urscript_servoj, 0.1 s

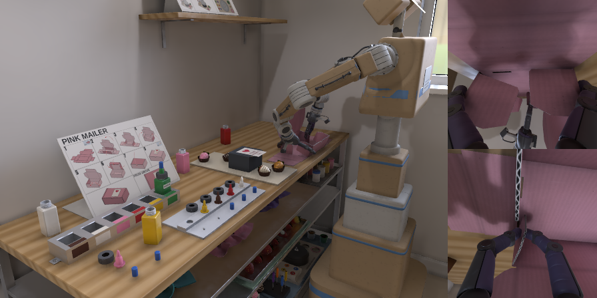R joints 77 5 -107 80 -65 -25 71, 422 -87 43, 26 1 -96, -6 100 0, 0, tips 0 -8 145, 0 6 146. L joints 62 34 -101 75 -29 20 -50, 394 112 24, 0 -71 -70, 100 0 0, 126, tips 0 94 133, 0 -97 132. Torso joints 574. Base. Camera -286 1677 578, 56 -77 -31, -81 -58 -1
servoj([1.3457, 0.0819, -1.8600, 1.3953, -1.1401, -0.4325, 1.2342]) # right
rq_move(255) # right
set_thumb([0.000, -0.008, 0.145]) # right
set_index([0.000, 0.006, 0.146]) # right
servoj([1.0901, 0.5891, -1.7697, 1.3124, -0.5064, 0.3469, -0.8703]) # left
rq_move(0) # left
set_thumb([0.000, 0.094, 0.133]) # left
set_index([0.000, -0.097, 0.132]) # left
set_torso([0.574])
set_base([0.000, 0.000, 0.0000])

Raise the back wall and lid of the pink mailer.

servoj([1.3425, 0.0794, -1.8613, 1.3892, -1.1363, -0.4259, 1.2266]) # right
set_thumb([0.000, 0.012, 0.134]) # right
set_index([0.000, -0.022, 0.129]) # right
servoj([1.0999, 0.5942, -1.7634, 1.3198, -0.5136, 0.3440, -0.8580]) # left
set_thumb([0.000, 0.086, 0.138]) # left
set_index([0.000, -0.096, 0.132]) # left
set_base([0.000, 0.000, 0.0001])
